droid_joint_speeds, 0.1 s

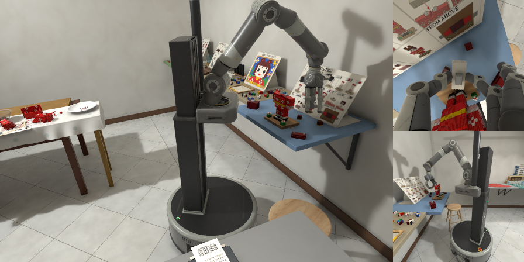R joints 11 30 36 105 -39 60 111, 561 163 901, 1 0 -100, -2 -100 0, 26, tips 0 -25 175, 30 95 176, 0 24 177, -30 97 175. Torso joints 685. Base. Camera 209 -1232 1427, -19 87 -45, 98 18 -7

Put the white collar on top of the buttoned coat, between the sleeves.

[0.06, -0.58, -0.07, 0.10, 0.35, 0.37, 0.51, 0.93, 0.000, 0.000, 0.000, 0.000, 0.000, 0.000, 0.000, 0.000, 0.000, 0.000, 0.000, 0.000, 0.001, 0.000, 0.000, 0.00]
